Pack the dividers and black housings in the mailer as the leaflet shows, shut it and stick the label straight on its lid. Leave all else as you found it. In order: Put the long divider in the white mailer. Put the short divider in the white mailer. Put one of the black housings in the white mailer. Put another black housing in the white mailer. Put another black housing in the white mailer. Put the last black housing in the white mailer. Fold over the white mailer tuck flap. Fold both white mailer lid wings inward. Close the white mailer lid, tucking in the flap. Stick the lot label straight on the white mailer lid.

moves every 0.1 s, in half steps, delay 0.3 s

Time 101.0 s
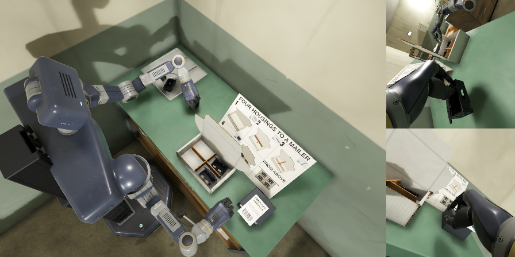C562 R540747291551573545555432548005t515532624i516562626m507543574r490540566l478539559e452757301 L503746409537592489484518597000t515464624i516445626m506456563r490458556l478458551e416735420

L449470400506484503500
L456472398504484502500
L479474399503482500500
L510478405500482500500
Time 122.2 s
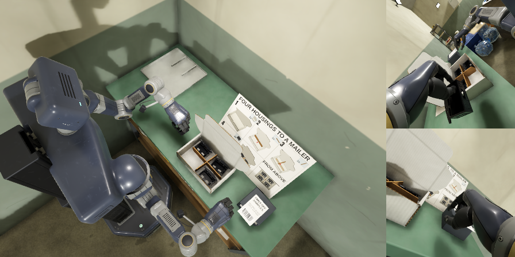C562 R540747291551573545555432548005t515532624i516562626m507543574r490540566l478539559e452757301 L496729363532593484442533575000t515464624i516444625m507455563r490457556l478459551e416745405

L542534413505496509500
L531540437503498506500
L514542471
L502534496
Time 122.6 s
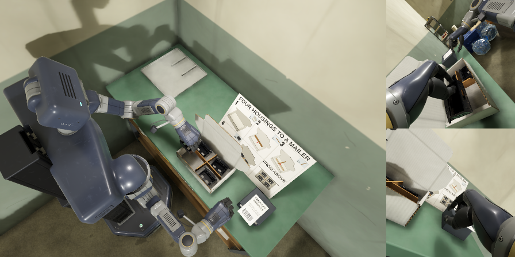C562 R540747291551573545555432548005t515532624i516562626m507543574r490540566l478539559e452757301 L506735343524596488437525574000t515464624i516444625m507455563r490457556l478459551e427740400

L497516503
hold
hold
L496512501501494499500
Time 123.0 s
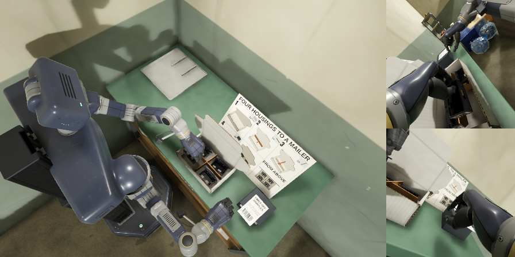C562 R540747291551573545555432548005t515532624i516562626m507543574r490540566l478539559e452757301 L508742339523597488437524574000t515464624i516444625m507455563r490457556l478459551e426741398

L494526503501490499500
L493538501500492500500
L494544503500494500500
L496548501
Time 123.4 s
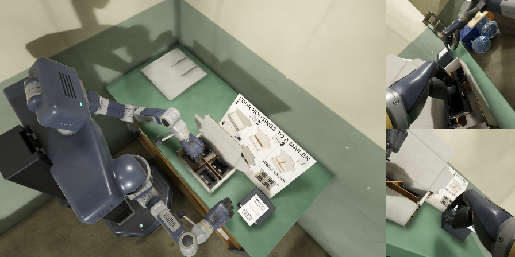C562 R540747291551573545555432548005t515532624i516562626m507543574r490540566l478539559e452757301 L508745339524596490434524572000t515464624i516444625m507455563r490457556l478459551e424743397

L499546499
L501538499
L500530497
L499522499
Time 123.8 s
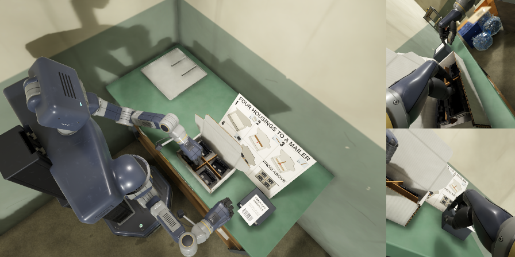C562 R540747291551573545555432548005t515532624i516562626m507543574r490540566l478539559e452757301 L507756339524597490433524570000t515464624i516444625m507455563r490457556l478459551e418747395

L499514499
hold
hold
hold
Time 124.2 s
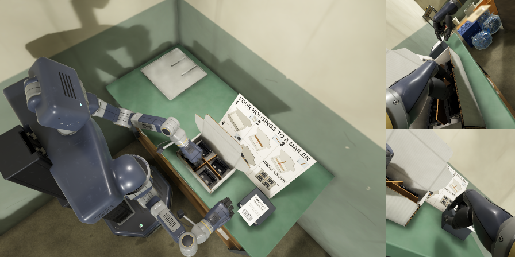C562 R540747291551573545555432548005t515532624i516562626m507543574r490540566l478539559e452757301 L508761339524597490433524570000t515464624i516444625m507455563r490457556l478459551e416748394

L497500500t501492497i501508497
Lt501500500i500501500
Lt500501500i500499500
Lt500502500i500497500
Lt500502500
hold
